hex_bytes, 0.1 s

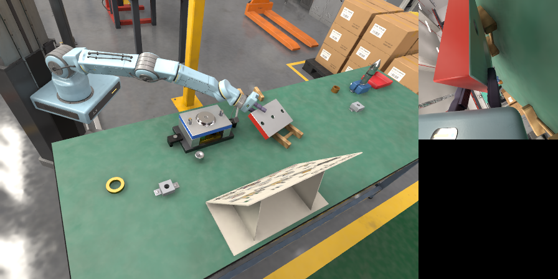R 320 696 803, 90 30 -31, -23 94 26, 28. Camera 765, 10 74 66, 99 -13 0

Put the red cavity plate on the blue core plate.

7FB7FE8077F3802803C83
